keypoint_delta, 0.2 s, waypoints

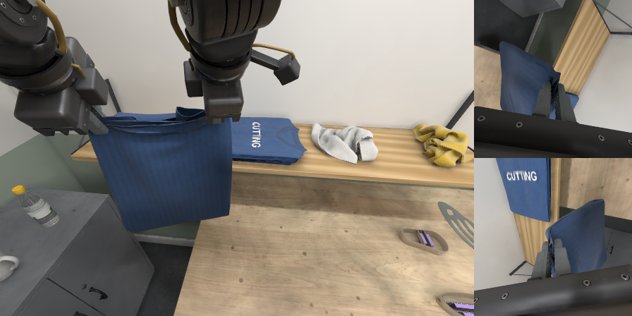R -37 157 327, -13 82 56, 14 58 -81, 7. L -233 156 291, -18 82 54, -13 -57 81, 9. Base. Head -12 38. Camera 900, 0 62 78, 100 0 0

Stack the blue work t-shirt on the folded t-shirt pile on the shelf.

R500500501500503497499498504 L500500501500503496499498504 B500500500 E476480
